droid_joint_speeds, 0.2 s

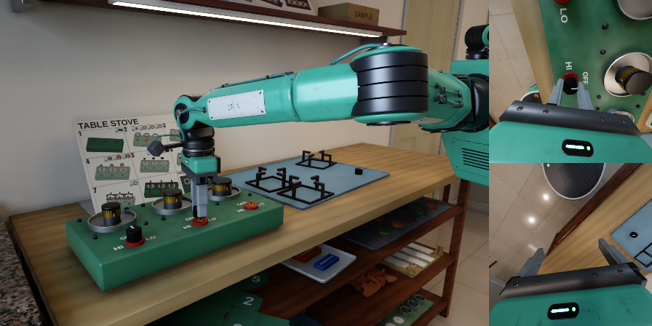R joints 116 53 -80 135 -57 100 -78, 341 -198 295, 0 0 -100, 28 96 0, 110. L joints 77 123 -87 94 97 -81 -116, 183 796 99, 0 0 -100, 100 6 0, 27. Torso joints 570. Base. Camera -522 961 381, 91 -35 -24, -36 -93 0

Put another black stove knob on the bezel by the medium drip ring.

[0.00, 0.00, 0.00, 0.00, 0.00, 0.00, 0.00, 0.00, 0.00, 0.00, -0.02, 0.00, 0.00, 0.02, -0.01, 1.00, 0.000, 0.000, 0.000, 0.00]
